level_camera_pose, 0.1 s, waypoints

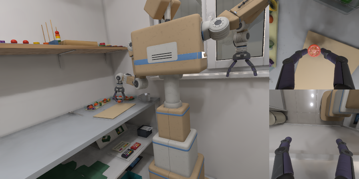R 688 154 943, 0 100 0, -82 0 58, 126, tips 0 -74 146, 0 74 147. L -186 334 1313, -17 97 20, 98 19 -9, 33, tips 0 25 146, 0 -25 147. Base. Camera 381, -2 18 98, 99 12 0
R672539486500600500418500558126t500500500i500500500 L453584578483597520598519491033t500500500i500500500 B500500500

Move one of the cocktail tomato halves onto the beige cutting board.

L453588578483597519598519492020t500497499i500505499 B501500500
